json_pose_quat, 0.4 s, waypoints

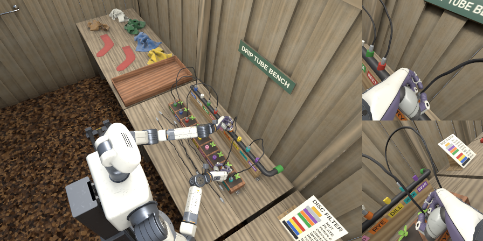R 602 -16 930, 73 57 -38, 61 -79 0, 3, tips 19 34 106, 18 60 107, 6 44 70, -10 41 61, -22 40 55. L 777 151 1010, 74 -55 -38, -61 -79 -5, 3, tips 18 -34 106, 19 -59 106, 7 -44 71, -10 -41 63, -21 -39 56. Base. Camera 82 -449 2204, 28 53 -80, 88 -48 -1
{"right": {"position": [0.602, -0.016, 0.930], "rotation": [0.181, -0.786, -0.268, -0.527], "gripper": 0.003, "thumb": [0.019, 0.034, 0.106], "index": [0.018, 0.060, 0.107], "middle": [0.006, 0.044, 0.070], "ring": [-0.010, 0.041, 0.061], "little": [-0.022, 0.040, 0.055]}, "left": {"position": [0.777, 0.151, 1.010], "rotation": [0.163, 0.780, -0.281, 0.534], "gripper": 0.003, "thumb": [0.018, -0.034, 0.106], "index": [0.019, -0.059, 0.106], "middle": [0.007, -0.044, 0.071], "ring": [-0.010, -0.041, 0.063], "little": [-0.021, -0.039, 0.056]}, "base": [0.000, 0.000, 0.000]}

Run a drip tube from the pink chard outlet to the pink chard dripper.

{"right": {"position": [0.516, -0.058, 0.955], "rotation": [0.130, -0.858, -0.305, -0.393], "gripper": 0.011, "thumb": [0.018, 0.028, 0.107], "index": [0.017, 0.066, 0.108], "middle": [0.006, 0.044, 0.074], "ring": [-0.010, 0.041, 0.065], "little": [-0.021, 0.040, 0.059]}, "left": {"position": [0.634, 0.195, 1.042], "rotation": [0.142, 0.817, -0.292, 0.477], "gripper": 0.011, "thumb": [0.017, -0.028, 0.107], "index": [0.017, -0.066, 0.108], "middle": [0.006, -0.043, 0.075], "ring": [-0.010, -0.041, 0.066], "little": [-0.022, -0.040, 0.059]}}
